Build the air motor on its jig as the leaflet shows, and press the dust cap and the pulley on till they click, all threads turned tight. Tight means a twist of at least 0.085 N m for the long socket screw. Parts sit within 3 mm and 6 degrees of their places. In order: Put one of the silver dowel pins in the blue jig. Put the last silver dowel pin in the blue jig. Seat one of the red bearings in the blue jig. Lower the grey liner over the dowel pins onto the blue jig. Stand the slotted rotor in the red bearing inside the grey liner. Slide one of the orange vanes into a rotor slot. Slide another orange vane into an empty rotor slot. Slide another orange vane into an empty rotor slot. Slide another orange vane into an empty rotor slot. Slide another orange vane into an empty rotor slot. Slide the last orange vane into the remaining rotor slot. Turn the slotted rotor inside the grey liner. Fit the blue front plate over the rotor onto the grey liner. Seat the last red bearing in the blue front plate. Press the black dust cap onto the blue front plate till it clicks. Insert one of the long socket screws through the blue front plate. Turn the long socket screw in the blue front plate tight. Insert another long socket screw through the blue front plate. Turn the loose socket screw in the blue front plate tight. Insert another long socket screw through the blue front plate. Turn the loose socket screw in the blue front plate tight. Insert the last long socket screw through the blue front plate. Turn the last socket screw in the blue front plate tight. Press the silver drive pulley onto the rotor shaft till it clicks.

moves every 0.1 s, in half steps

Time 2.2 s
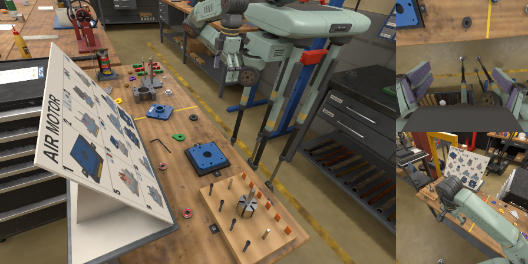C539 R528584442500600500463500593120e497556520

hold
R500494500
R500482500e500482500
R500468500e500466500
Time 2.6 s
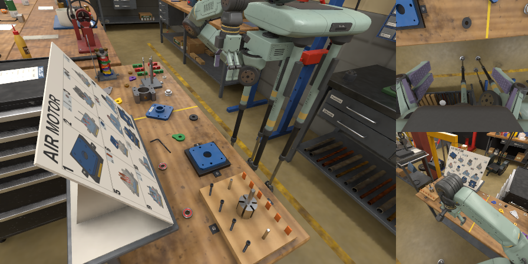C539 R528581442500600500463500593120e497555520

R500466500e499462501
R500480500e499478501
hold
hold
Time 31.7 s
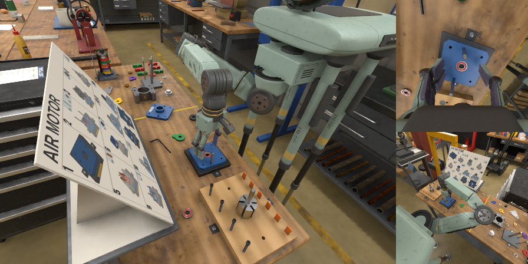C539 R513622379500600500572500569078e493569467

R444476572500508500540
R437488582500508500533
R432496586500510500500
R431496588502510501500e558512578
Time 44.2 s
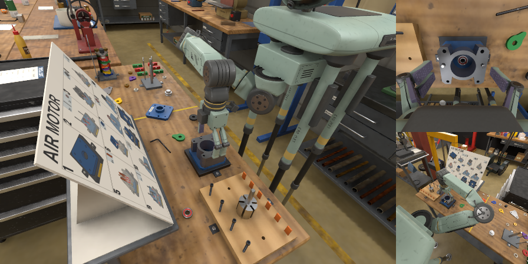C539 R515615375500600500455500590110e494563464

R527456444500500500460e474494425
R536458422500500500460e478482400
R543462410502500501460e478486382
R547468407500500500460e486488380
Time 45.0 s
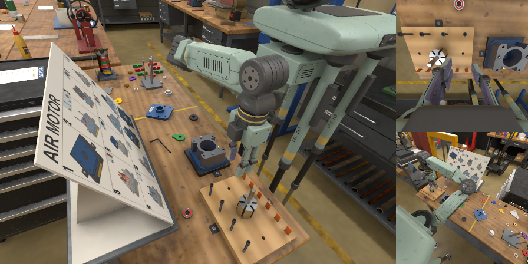C539 R533599339500600501455500590038e490559419

R542472411e528490399
R535494426e517516412
R524522445e508526437
R513544471
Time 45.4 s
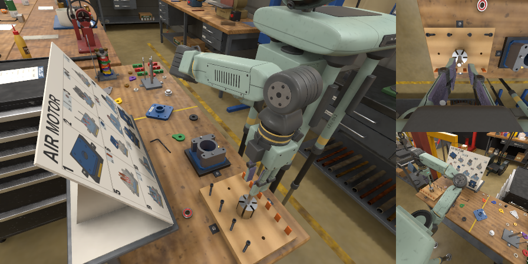C539 R539600325500600501455499590026e494560401

R505548491
R500538500
R499526502
R500512500
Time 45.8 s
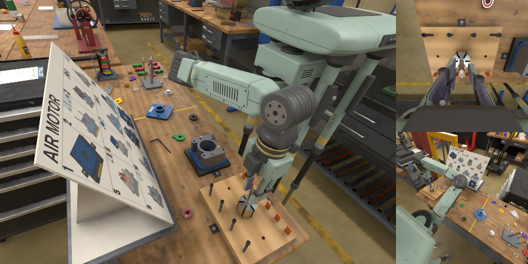C539 R540607325500600500455500590026e493564400

hold
R499500502
hold
hold
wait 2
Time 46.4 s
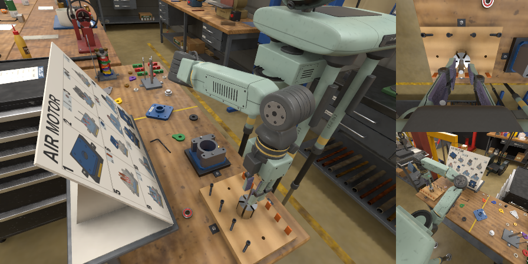C539 R540607325500600500455500590026e492564400

R500500500500500500474
hold
hold
hold
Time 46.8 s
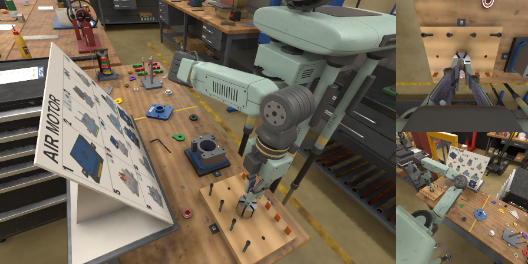C539 R540607325500600500455500590010e492564400

hold
hold
hold
hold
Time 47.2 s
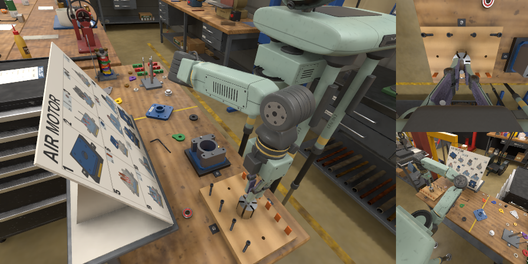C539 R540607325500600500455500590010e492564400

R500492500
R500478500
R494458512
R481442535500500500500
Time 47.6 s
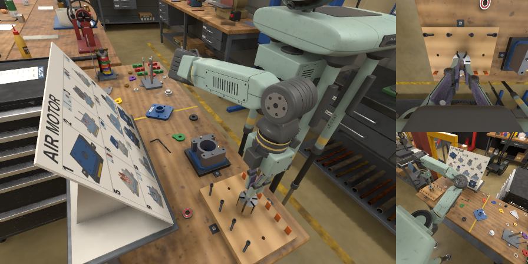C539 R539602327500600500455500589009e493562401

R469438563
R457450586
R452464599
R449468606
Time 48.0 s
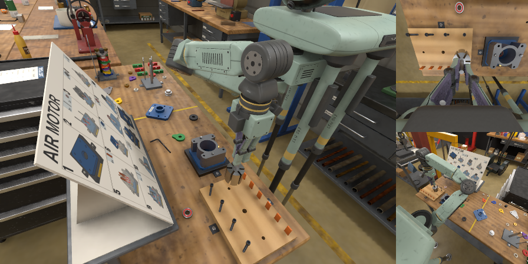C539 R530593345500600499455501590009e489561417

R450470605
R450470605e493512605
R449470602e510492618
R450470600e519488618
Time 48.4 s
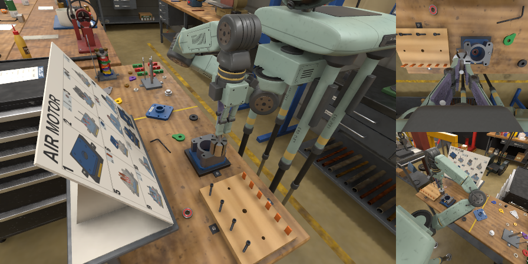C539 R519587366500600499455501590009e488563440

R461486583e525490603
R474514554e519500576
R485530528e509510543
R494530511e500514518
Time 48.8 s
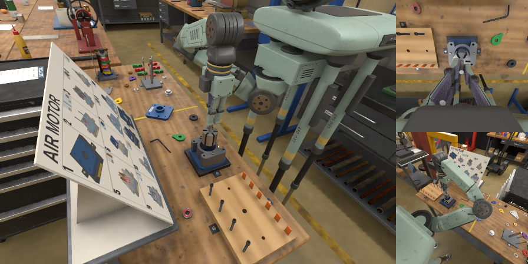C539 R514591376500600500455500589009e491563456

R498516504e499508506
R502504501
hold
hold
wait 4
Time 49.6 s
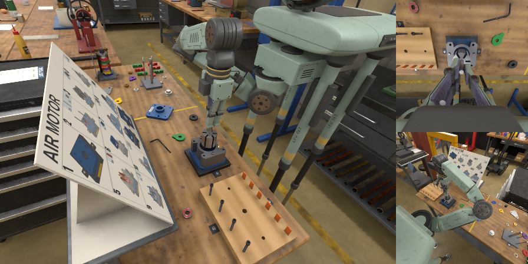C539 R514592377500600500455500589009e491564457

R500510500
R500522500
R499536502
R499540502
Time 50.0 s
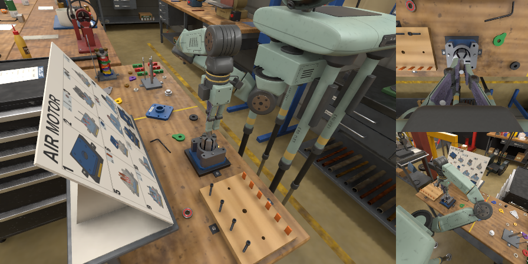C539 R514597377500600500455500590009e490567458

R502536501e501508512
R504526502e506496514
R504518502e510486515
R502514501e510486512
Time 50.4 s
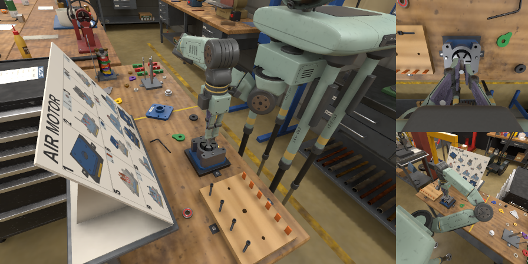C539 R515604377500600500455500589009e491568461

R500512500e507492508
R502510501e502500505
Re499502502
hold
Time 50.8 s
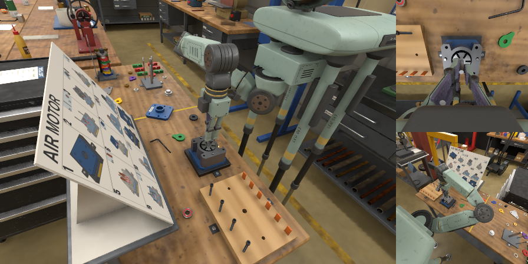C539 R515606377500600500455500590009e492567462

hold
R500502500500500500510
R500502500500500500508
hold
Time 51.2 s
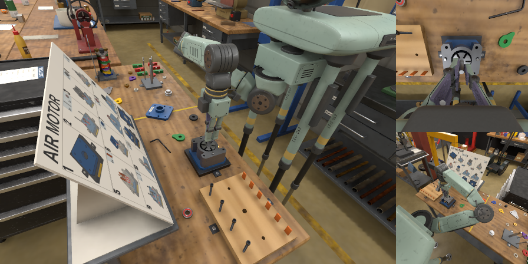C539 R515607377500600500455500590014e492567462

hold
R500498500
R500486500
R501472498500502500500
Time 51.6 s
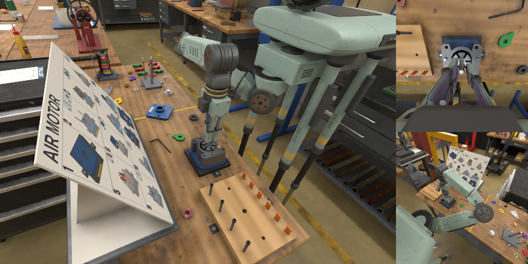C539 R515606377500600500455500590018e492567462

R508454493500514500500
R520448483500534500500
R538476470500562500500e518444471
R553516460501586498500e496474451
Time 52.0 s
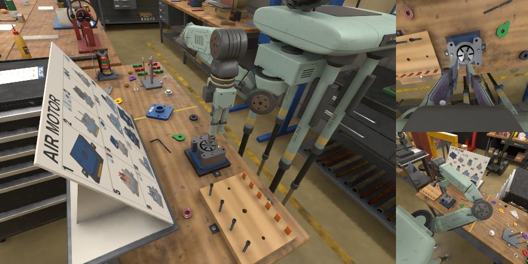C539 R519597373500600500478500598018e495558458

R560540455501600498500e475506431
R561544453500602500500e471518422
R564544452500604500500e470526414
R564544452498604499500e476526413
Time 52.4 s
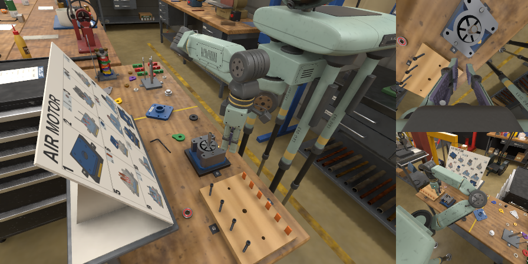C539 R532606364500600501548499588018e490560442

R557548455498596499500e484522419
R552552462498586499500e490518429
R532556478498554499500e493518458
R514556491
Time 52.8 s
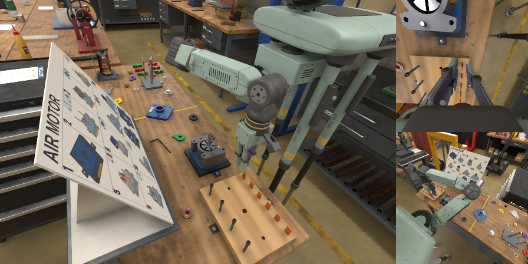C539 R542617356500600501588500547018e487563427

R500544500498504499500
R500528500
hold
R500502500
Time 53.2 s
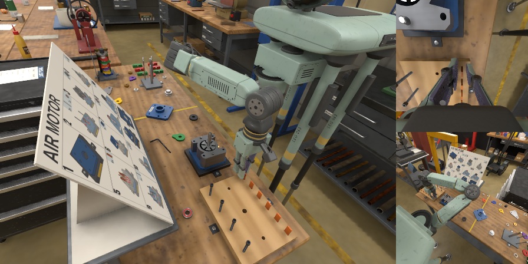C539 R542624356500600500589500545018e486566427

hold
hold
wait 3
R500500500500500500482
hold
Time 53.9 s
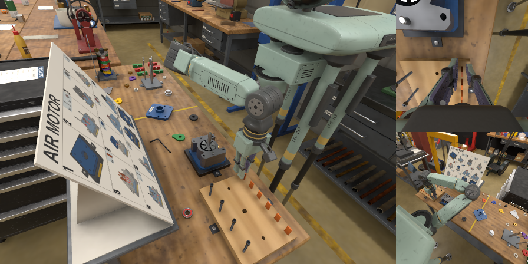C539 R542624356501600500589500546015e486566427

hold
hold
hold
hold
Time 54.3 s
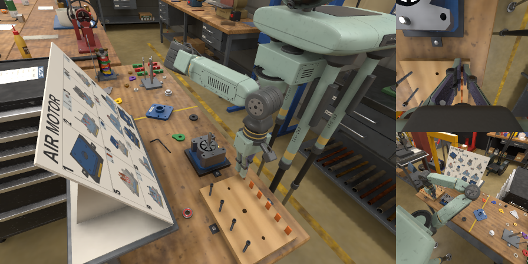C539 R542624356501600500589500546003e486566427

hold
hold
R498494499
R498480499
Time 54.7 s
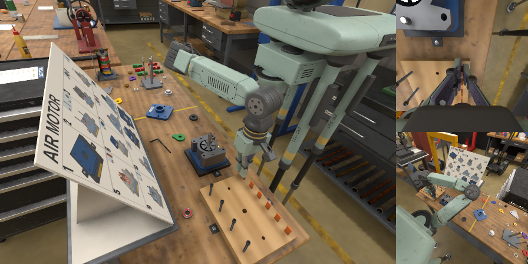C539 R542623356501600500589499546003e486566427

R500462500
R500444500
R491430504502494501500
R477414513502482501500
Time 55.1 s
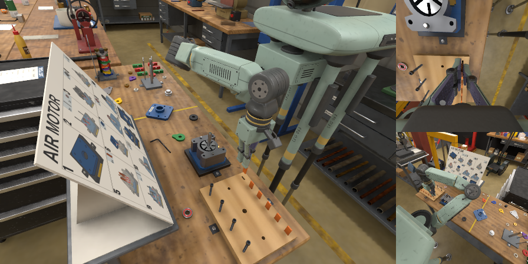C539 R541610357500600500588500548003e488562428

R457414525502466501500
R435430538500448500500
R416448548502434501500e493526564
R408460551502426501500e506506582
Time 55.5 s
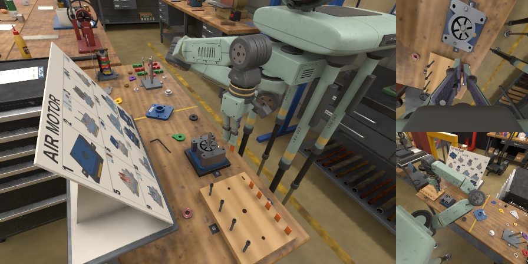C539 R529597363500600499567500574003e486566438

R409466554502424501500e517492588
R409470554502424501500e522492584
R413490549502432501500e523496577
R433526537501446503500e519504567
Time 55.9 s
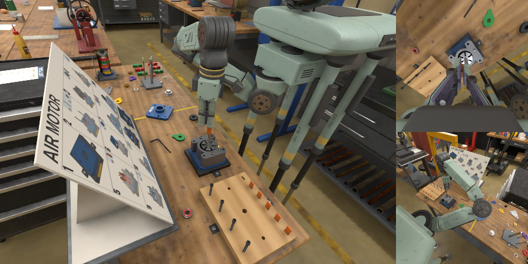C539 R509592375501600500517500599003e490565455

R456554524501464503500e512512549
R480564512e502522530
R496554503500496500500e497522514
R500538500
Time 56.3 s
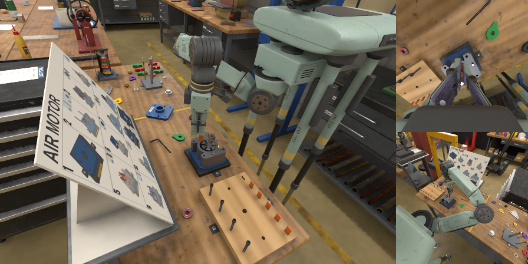C539 R505603377500600500505500600003e491569462

R500520500
R500508500
hold
hold
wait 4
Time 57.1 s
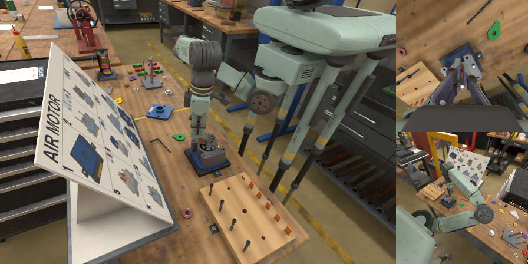C539 R505606377500600500505500600003e491570463

R507502499500502500500
R512504499
R513506500501502498500
R512508499501502498500
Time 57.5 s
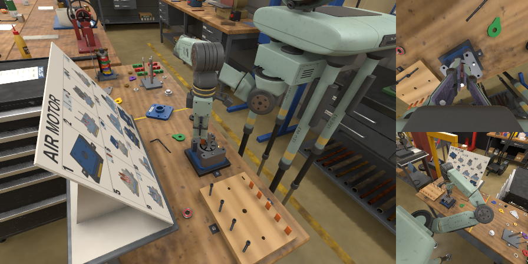C539 R507607377501600501507499600003e491570463

R505510498
R501510498
hold
hold
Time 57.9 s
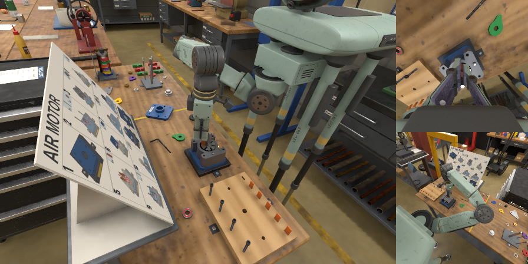C539 R507608377501600501507499600003e491570462

hold
R500508500
R500516500
R500526500
R499528502
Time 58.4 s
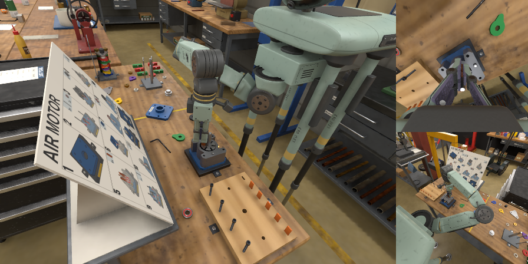C539 R507611377501600501507499600003e490572463

R500524500
R500514500
R500506500
hold
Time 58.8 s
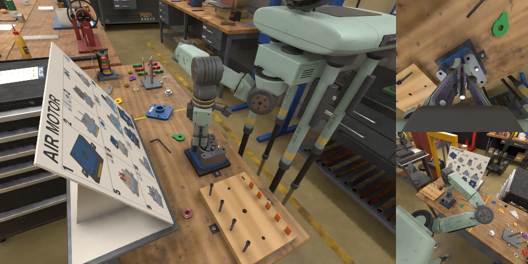C539 R507615377501600501507499600003e490573463

hold
R500500500500500500510
hold
hold
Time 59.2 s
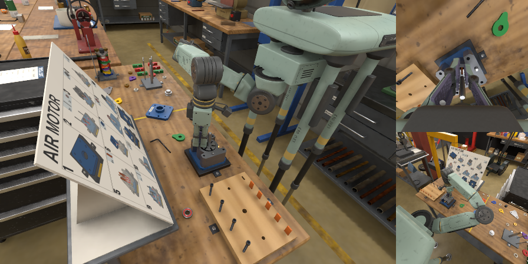C539 R507615377501600501507499600012e490574463

hold
R500498500
R500488500499500502500
R500470500
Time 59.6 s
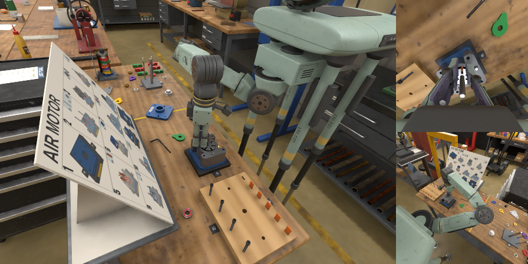C539 R507613377500600500507500600016e490573463

R503442499
R507422495500504500500
R526426480500520500500
R552446462500540500500
